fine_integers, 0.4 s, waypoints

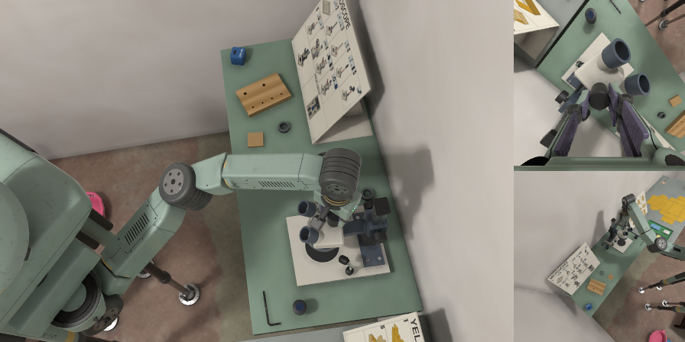R 609 462 279, 1 1 -100, -100 8 -1, 30. Base. Camera 730 127 1295, -30 30 -90, 84 54 -10
60888,46242,27928,-21229,23009,-2,2985,0,0,0

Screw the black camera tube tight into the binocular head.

60915,46455,28263,-22256,22030,-4,2022,-11,14,4
